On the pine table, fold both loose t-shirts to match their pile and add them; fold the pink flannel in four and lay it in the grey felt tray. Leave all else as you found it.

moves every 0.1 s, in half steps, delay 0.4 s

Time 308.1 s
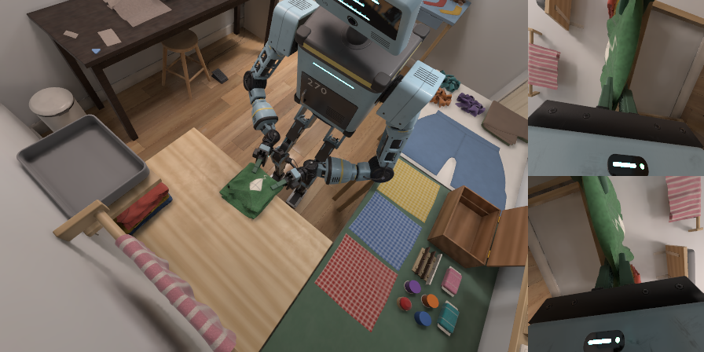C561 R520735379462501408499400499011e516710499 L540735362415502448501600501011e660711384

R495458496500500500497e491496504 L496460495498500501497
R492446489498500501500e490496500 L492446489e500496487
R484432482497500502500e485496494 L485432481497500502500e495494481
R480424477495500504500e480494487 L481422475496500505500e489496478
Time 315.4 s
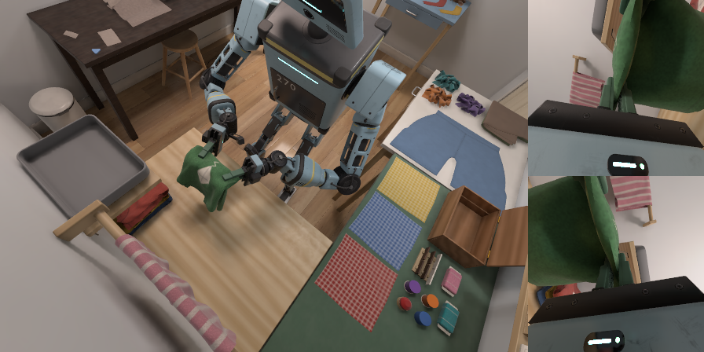C561 R464675356464479409514403517010e460701478 L485675339417479449486597483009e606703362

B527464501
B526467501
B524470501
B521473501
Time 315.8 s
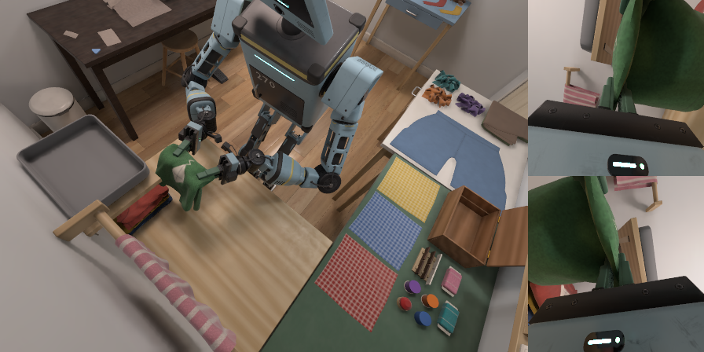C561 R444675356464479409514403517010e440701478 L465675339417479449486597483009e586703363

B519476501
B516479501
B512483501
B509488500
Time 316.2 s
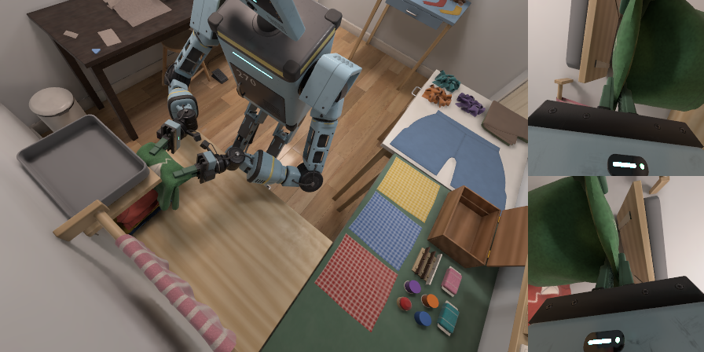C561 R428675356464479409514403517010e423701478 L448675338417479448486597483009e569703363

B506493500
hold
hold
hold
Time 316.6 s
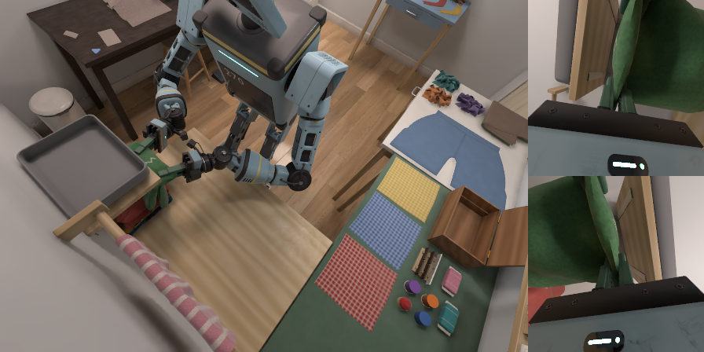C561 R418675356465479409514403517010e413701478 L439675339417479448486597482009e560703363

hold
hold
hold
hold
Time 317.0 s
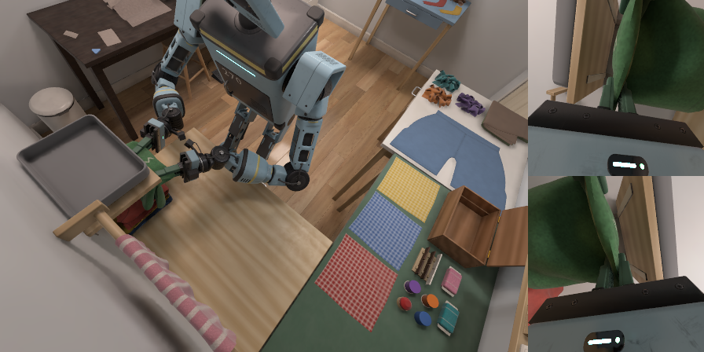C561 R418675356465479409514403517010e413701477 L439675339417479448486597483009e559703363

hold
hold
hold
hold
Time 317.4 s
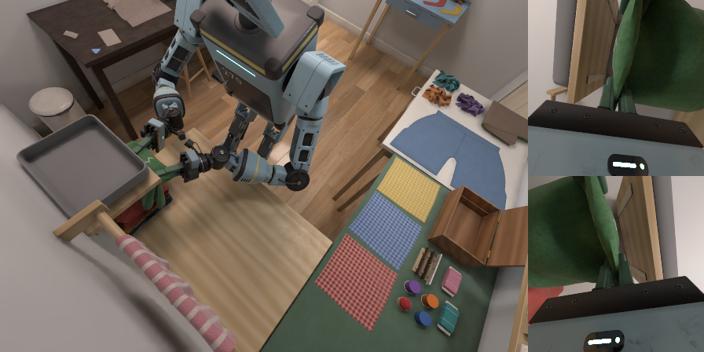C561 R418675356465479409514403517010e413701477 L438675339417479448486597483009e559703363

hold
hold
hold
hold
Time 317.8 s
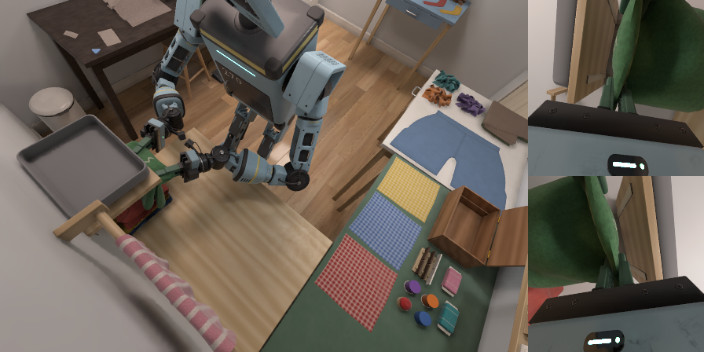C561 R418675356465479409514403517010e413701477 L438675339417479448486597483009e559703363

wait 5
R497500500 L497500500
R483500498 L483500498
R466500495 L466502495500502500500
R452502494500502500500 L451502492
R443504491 L444504490500502500500
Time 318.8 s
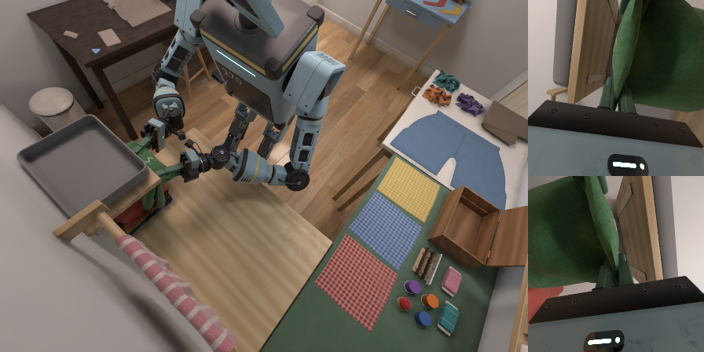C561 R418675356465479409514403517010e413701477 L438675338417479448486597483009e559703363

R445502487 L445502487500502500500
R448502482500502500500 L448504482
R453502475 L452502474
R454502470 L456502468
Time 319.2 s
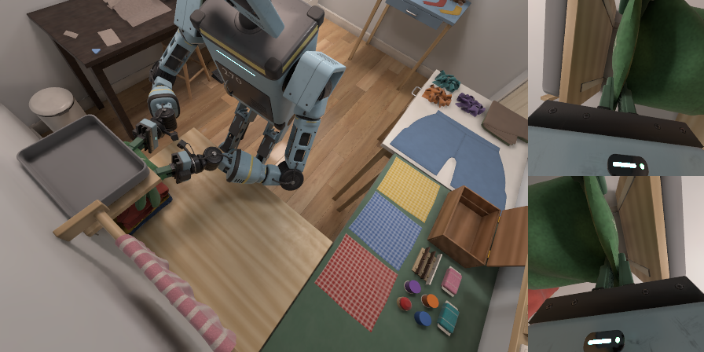C561 R408676354464479409514403517010e410699478 L429675337417479449486597483009e550703363

R455500464e488486471 L456502466
R455500461 L455502464
R457500463 L457502463
R461502465 L461502465e461478492
